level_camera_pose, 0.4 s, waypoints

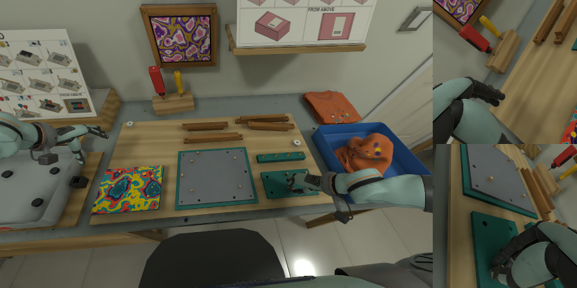R 271 534 187, 0 100 0, -77 0 64, 0, tips 13 34 104, 18 47 105, 3 47 105. L -369 405 269, 0 100 0, -27 0 -96, 81, tips 13 10 103, 18 -89 104, 3 -90 105. Base. Camera 573, 1 82 58, 100 -1 0
R568634297500600500423500564000t500500500i500500500m500500500 L408601317500600500473500404081t500500500i500500500m500500500 B500500500

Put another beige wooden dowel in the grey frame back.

R558629303500600501425500567000t500507498i500496499m501497499
